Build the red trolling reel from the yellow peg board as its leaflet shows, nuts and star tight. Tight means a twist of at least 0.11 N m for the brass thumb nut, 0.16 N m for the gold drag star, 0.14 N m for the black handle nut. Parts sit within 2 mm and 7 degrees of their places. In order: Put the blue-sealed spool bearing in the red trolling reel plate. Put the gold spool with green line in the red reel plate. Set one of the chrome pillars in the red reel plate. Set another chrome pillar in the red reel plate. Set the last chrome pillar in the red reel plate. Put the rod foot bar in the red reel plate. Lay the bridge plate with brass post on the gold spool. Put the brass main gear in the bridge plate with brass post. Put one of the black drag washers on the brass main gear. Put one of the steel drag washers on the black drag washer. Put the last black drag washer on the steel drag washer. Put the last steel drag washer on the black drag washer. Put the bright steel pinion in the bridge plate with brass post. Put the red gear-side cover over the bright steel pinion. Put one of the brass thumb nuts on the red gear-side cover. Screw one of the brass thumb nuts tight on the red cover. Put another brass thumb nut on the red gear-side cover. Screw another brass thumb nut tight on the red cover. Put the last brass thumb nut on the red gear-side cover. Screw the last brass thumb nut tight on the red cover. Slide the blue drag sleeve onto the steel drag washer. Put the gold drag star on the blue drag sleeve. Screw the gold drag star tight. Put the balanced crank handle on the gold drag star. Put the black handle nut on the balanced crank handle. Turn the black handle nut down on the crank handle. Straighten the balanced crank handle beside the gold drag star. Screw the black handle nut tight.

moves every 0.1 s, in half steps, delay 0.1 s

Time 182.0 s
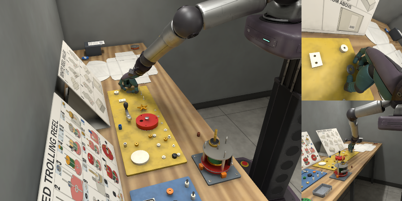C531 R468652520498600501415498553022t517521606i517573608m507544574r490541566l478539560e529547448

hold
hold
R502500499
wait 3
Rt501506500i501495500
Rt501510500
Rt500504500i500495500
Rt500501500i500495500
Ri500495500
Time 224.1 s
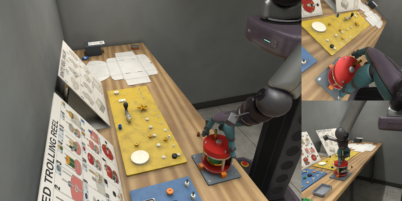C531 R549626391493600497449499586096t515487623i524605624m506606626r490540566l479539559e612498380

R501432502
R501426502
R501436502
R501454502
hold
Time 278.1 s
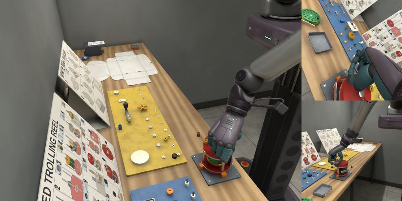C531 R551628375500600500436500424000t519539606i520550607m507544567r490542559l478541554e619510377

R548498572m500500497r500501498l500501498e532520502
R510498559t500507497m500501498r500501498e499522498
R477498523i501495497e476510496
R465500493t499502499i500499500m500501499r500501498l500500499
R461500477m500500501r500499501l501499501
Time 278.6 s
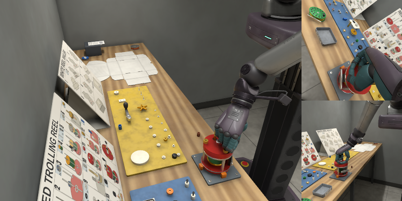C531 R557627384500600500436500423000t519539606i520549607m507545563r490543556l478542551e624513377

R458500469t499502499i500501500m500499503r500499502l501499502
R459500466m500499504r500499503
R463498466t500502499r500499502l500499502
R483498464t499506497i501497498r500499502e494492501
R510498473t498508495i501496497m500500499r500500499l500500499e518492503
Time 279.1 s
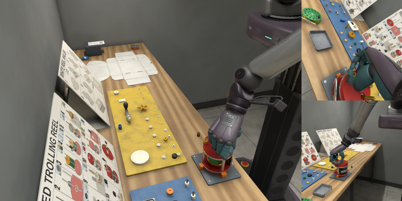C531 R551628377500600500436500423000t521537607i520550607m507544567r490542559l478540554e619511377

R545498513t498508496m500501497e547502505
R565498554i500496498m500500497r500501498e559510505
R547498570m500501498r500501498l500501498e534522503
R509498558t500506497i500495498m500500499
R477500523m500500499
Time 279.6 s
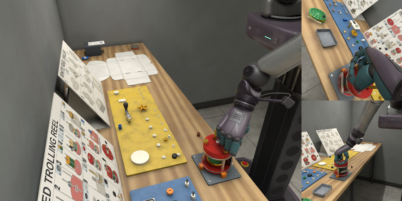C531 R558627383500600500436500423000t519540606i521550607m507545564r490542557l478541552e626512377

R466500494t499501499i498500500m500500499r499501499l500501499
R467500473m500500501r500500501l501500501
R468498466t499501499i498500500m500500503r500499502l501499502
R462498467m500499504r500499503l501499503e476490498
R463498466i500501500e478492499
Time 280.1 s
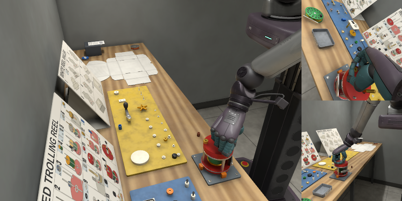C531 R553628380500600500436500423000t518538606i520549606m507545565r490542558l479541552e621512377

R483498464t499506497i500499499r500500502e498494501
R509498472t498509495i501496497m500500499r500500499l500500499
R544498511t498509496i501496498m500501498r500500498
R567498553m500500497r500501497l500501498
R548498572m500501497e536518502
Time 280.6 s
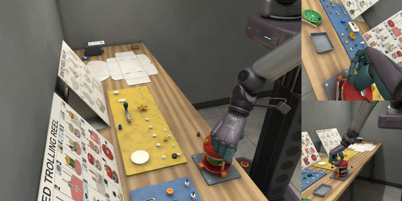C531 R554628376500600500436500423000t519540606i521550606m507544566r490542558l478541553e621510377

R510498559t500506497i500495497l500501499e502526499
R478498525r500500499l500500499
R466500494t500504498i499497499m500501498r499501498l500500499
R467500473t499501499i498500500m500500501r499500500l501500500
R466498467m500499503r500499502l501499502
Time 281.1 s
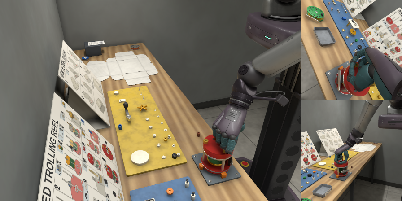C531 R555628383500600500436500423000t518540606i521550607m507546562r490543556l478542551e623513377

R461498465m500499504r500499503l501499503
R463498466t500502499m500499503r500499503e478492499
R483498464t499506497i501498499e498494501
R506498466t498509496i501496498m499500500r500500499
R516498476m500501498r500501498l500500498
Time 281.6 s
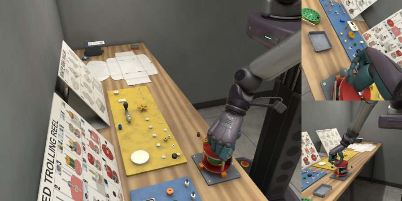C531 R551628376500600500436500423000t520538606i520550607m507544567r490542559l479541554e620511377

R513498487i500496498r500501497l500501498
Rm500501497
Rt500506497i500495497m500500498l500501499
Rt500504498i501497499m500500498r500501498l500501498
Rt500501499i501499500m500499500r500501500l501500500
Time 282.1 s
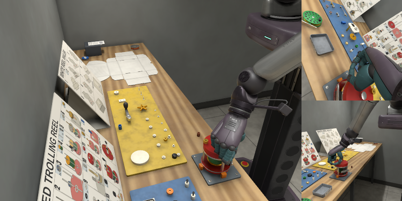C531 R552627373500600500436500423000t518540606i519550607m506545563r490543556l478542551e622510377

Rt499500499i500501500m500500502r500500501l501499501
Rt499495501i499508501m500499505
Rt499490500i498514501m500499509r500496506l501497505
Rt500489501i498514500m500499509r500498505l500498505
Rt500492501
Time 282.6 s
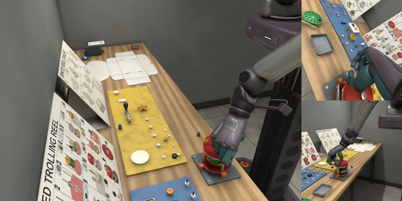C531 R552627373500600500436500423005t517532606i519561608m507543570r490541560l479539554e622510377

Rt500497500i499503500r500500502l500500502
R505498509500496500500r500500502l501500502
R513496522500486500500t500501499i500499500r500500502
R516496535500478500500r500500502l500500502
R512496539500472500500r500500502
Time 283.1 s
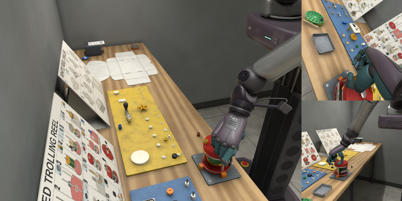C531 R553627375500600500439500421012t517528606i517566608m507543574r490541564l479539558e622510377

R502496534500472500500l500500501
R494498525499476498500e476522496
R488498519499480498500e475522497
R485498514499484498500e479518496
R489500509500486500500
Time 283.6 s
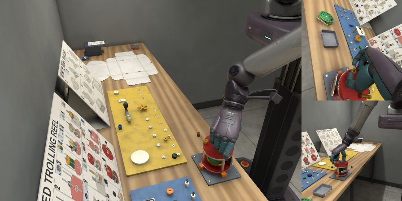C531 R553627381500600500454500411011t517528606i517566608m507543574r490541566l478539559e619515376

R492500507
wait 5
R500498500
hold
hold
hold
Rt500505500i500495500
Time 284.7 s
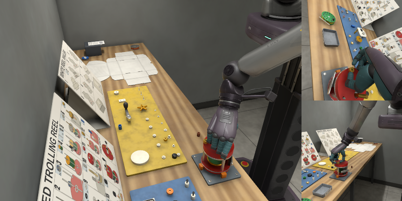C531 R551627381500600500458500409011t517528606i517566608m507543574r490541566l478539559e616517376

hold
Ri500495500
Rt500498500i500495500
Rt500497500i500495500
Ri500495500
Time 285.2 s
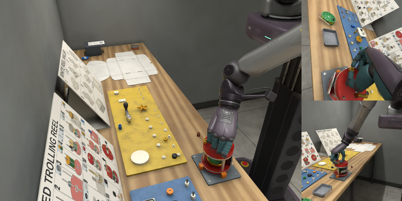C531 R551627381500600500458500409006t517530606i518559608m507543574r490541566l478539559e616517376

Ri500499500
Rt501509496i502493495m500500499r500500499l500500499
Rt502515493i503488491m500500497r500500497l501500497
Rt501511496i502490494
Rt501512495i502487493m500500497r500500497l501501497
Rt501512494i503486491m500500497r500500497l501501497
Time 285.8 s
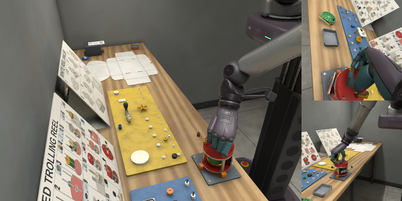C531 R551627381500600500458500409003t517532606i518557608m507543572r490541563l479539557e616516376

Rt502514492i502483489m500500497
Rt502517490i500482487m500500497r500500497l500500498
Rt503519489i503480485m500500497l500500498
Rt504521487i505478483m500500497r500501497l500500498
Rt504522486i505477482m500500497l500501498
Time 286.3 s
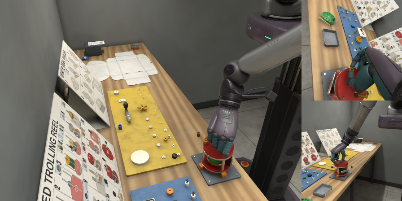C531 R552627381500600500458500409003t517533607i519557609m507544567r490541559l479540553e616516376

R501502502500508500500
R501502502500524500500m500501498r499501499
R501502502500538500500
R499502503498546501500m500501499r500501499l500501499
R499502503498548501500e528478504
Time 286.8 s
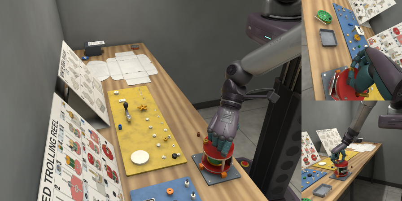C531 R552626381500600500449500414003t517533607i518558609m507544563r490542557l479541551e617514376

R499502503500550500500
R499502503500550500500
R499502503500550500500
R499502503500550500500e534482506
R499502503500550500500
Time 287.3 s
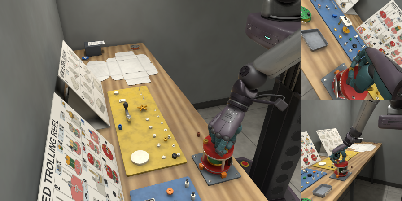C531 R552626381500600500423500436003t516533607i518558609m507545563r490542556l478542551e622509377

R499502503500550500500
R499502503500552500500
R499502503500552500500
R501502502500550500500
R501502502500550500500
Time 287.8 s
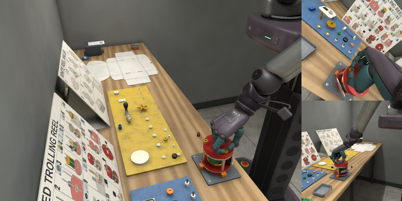C531 R552626382500600500406500466003t516533607i518558609m507545563r490542556l478542551e627505379

R501502502500550500500
R501502502500550500500
R502502503500550500500
R502502503500546500500
R502502503500536500500
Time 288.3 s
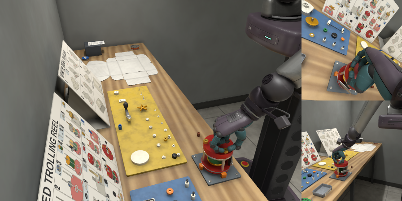C531 R552626382500600500400500500003t515533607i518558609m507545563r490542556l478542551e632505380

R502502503500526500500
R502502503500520500500
R502502503500518500500
R502502503500518500500
R502502503502518499500
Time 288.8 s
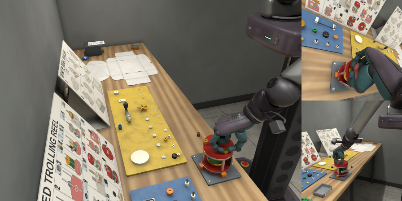C531 R552626382500600499402500519003t514533607i519558609m507545563r490542556l478542551e634506380

R502502503502518499500
R502502503500518500500t508522485r499501500
R502502503500518500500
R502502503500518500500
R504502502500518500500
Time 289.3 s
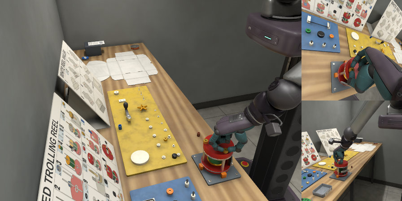C531 R552626382500600500405500531003t514533607i519558609m507545563r490543556l478542551e635507380

R504502502500522500500
R504502502500532500500
R504502502500534500500
hold
hold
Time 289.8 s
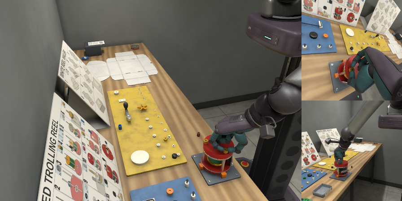C531 R552626382500600500411500546003t514534607i519558609m507545563r490543556l478542551e635508380

hold
hold
R501498502500500500500
hold
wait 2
R501498502500500500500
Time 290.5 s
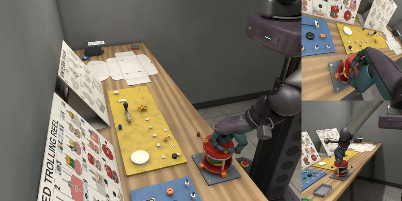C531 R552626382500600500413500550003t514534607i519558609m507545563r490543556l478542551e635509380

Rt509522485
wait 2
Rt509522486i505478482
Rt505511494i502488492
Rt500499500i500500501
Rt500497500i500502500
Rt500495501i500504500
Rt500492500i499509499m500499503r500499502l500499502
R499500503t502497499i499508498m500499507r500498504l500499503
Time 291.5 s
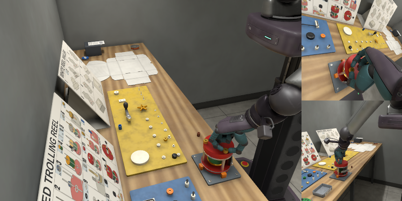C531 R552626382500600500413500550007t514531607i518560610m507545563r490543556l478542551e635509380

Ri499504498m500498507r500498507l501498506
Ri500500499m500500506l500499504
Rt501501500m500500505l500500502
Rt501501500i500499500r500500502l500500502
Rr500500502
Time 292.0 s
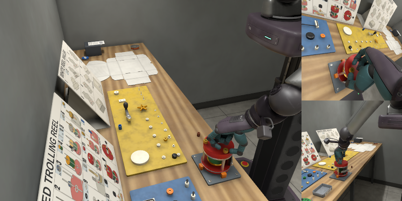C531 R552626382500600500413500550012t516528606i517566608m507543572r490541563l478540556e635509380

hold
Rr500500501l501500501
Rr500499501l501500501
R501500502500498500500
R501502502500492500500
R504502502500478500500l500499501
R502502503500460500500
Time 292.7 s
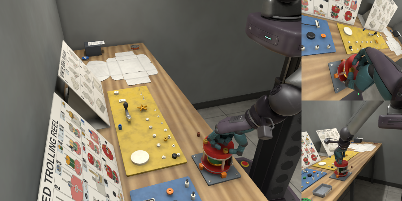C531 R552627382500600500412500548011t517529606i517566608m507543574r490540566l479540559e635509380

R501500502500446500500
R501500502500434500500
R500498500500428500500
R501498502500426500500
R500498500499426498500
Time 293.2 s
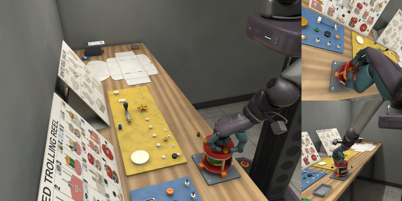C531 R552627382500600501400500508011t517529606i517566608m507543574r490540566l478539560e634506380

R501500502497430499500
R500500500497436499500
R501500502498448501500e475510494
R501498502500462500500
hold
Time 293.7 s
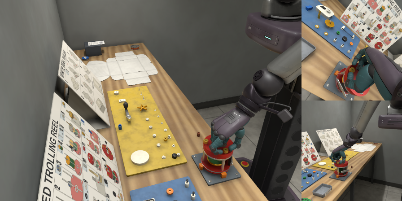C531 R552627381500600500407500463011t517529606i517566608m507543574r490540566l478539560e626504379

hold
hold
hold
R499500503
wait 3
Rt500505500i500495500
hold
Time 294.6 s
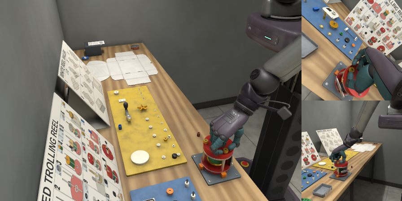C531 R551627382500600500409500458011t517529606i517566608m507543574r490540566l478539560e625505378

Ri501495500
Rt500497500i500495500
Ri500495500
Ri501495500
Rt501503499i501496498
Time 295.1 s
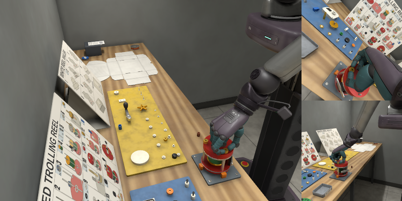C531 R551627382500600500409500458006t517530606i518558608m507543574r490540566l478539560e625505378

Rt502514494i503489492m500500498r500501498l501501498
Rt503521489i504482487m500500497r500500497
Rt502520488i502481486m500500497l501501497
Rt502520488m500500497r500500497
Rt503518489i503482486m500500497r500500497l501500498
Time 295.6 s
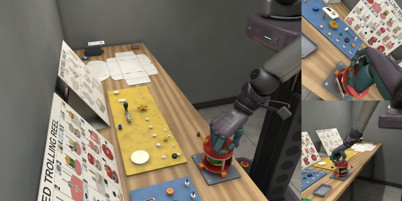C531 R552627381500600500409500458003t517533606i520557608m507543571r490540564l479540557e625505378

Rt504520487i504480484m500500497r500500497l500500498
Rt504521486i504479483m500500497r500500497l500500498
Rm500500497l500500498
Rm500500497r500501497l500501498
Rt504520486m500500497l500501498
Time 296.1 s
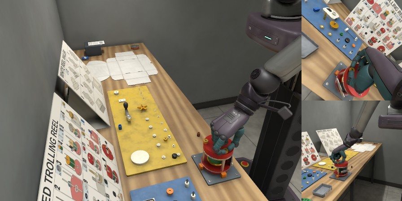C531 R552627381500600500409500458003t516533607i519558609m507543566r490540560l479540554e625505378

R498502504500508500500
R499502505500520500500m500501498r500501498l500501498
R498502504500534500500
R499502505500542500500
R499502505500544500500t505520486m500501500r500502499
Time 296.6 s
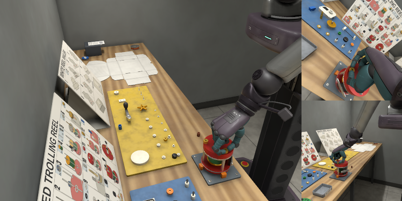C531 R552627381500600500406500465003t516533607i519558609m507544563r490541556l478542551e626504379

R499502505500544500500
R500502507500544500500
R500502507500546500500
R500502507500546500500
R501502509500546500500
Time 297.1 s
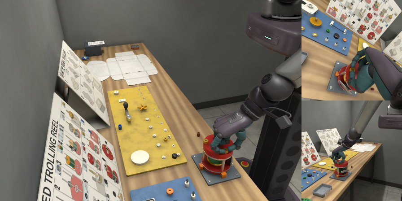C531 R552627381500600500400500495003t513534607i519558609m507545563r490543555l478542551e631504380

R501502509500546500500
R501502509500546500500t510520486i504479484
R502500511500542500500
R502500511502534499500
R501500513502524499500
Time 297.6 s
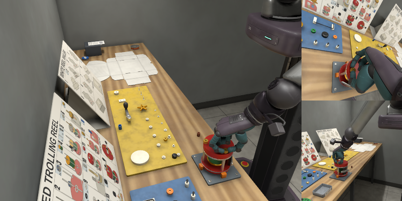C531 R552627381499600499403500525002t512534606i519558608m507545563r490543555l478542551e635507380

R503500512502520499500
R503500512500518500500e502506499
R503500512500518500500t511520485e502506499
R503500512500514500500e502506499
Re497504499
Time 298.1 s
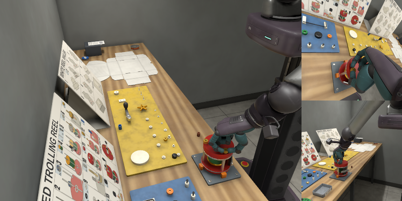C531 R551627381500600499408500538002t512534606i519558608m507545563r490543555l478542551e636508380

hold
hold
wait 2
R501498502500500500500
hold
Rt512520485i504480485
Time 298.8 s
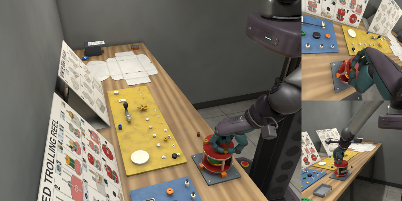C531 R551627381500600499409500541002t512535607i519558608m507545563r490543555l478542551e635508380

hold
R501498502500500500500
hold
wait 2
Rt508515490i502485490
Rt503505498i501495498
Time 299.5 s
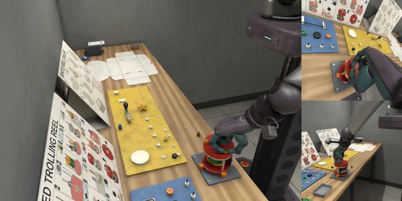C531 R551627381500600500408500540002t514534607i519558608m507545563r490543555l478542551e635508380

Rt499499500i499501500
Rt499496500i499504500
Rt499494500i499507500m500500501
Rt501493500i499508499m500499505r500499502l500499501
Rt502497500i499505499m500498507r500498506l501498505
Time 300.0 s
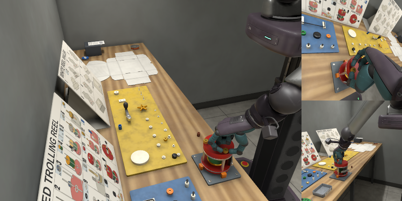C531 R552627380500600499408500540009t514530607i519563609m507545563r490543556l478542551e635508380

Rt502499500m500498508r500498504l500499504
Rt502500500i499500500m500500506r500499506l501499506
Rt501500500r500499505
Rm499501502l501499504
Rl500500502
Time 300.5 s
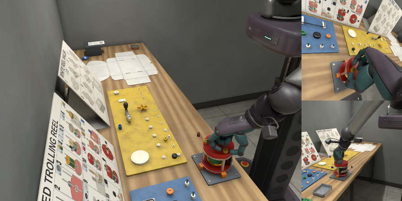C531 R552627380500600499408500540012t517528607i517566608m507544573r490540564l479539558e635508380

Rm500500501r500500501l500500501
Rr500500501
hold
hold
hold
R499500503500504500500
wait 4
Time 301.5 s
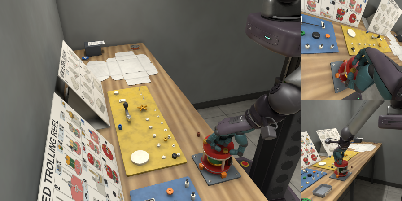C531 R551627381500600500409500542012t517528607i517566608m506544574r490540566l479539559e635508380

R502500508500490500500
R503500512500478500500
R503500512500462500500
R501500509500448500500
R498500504500438500500
R498500501500432500500
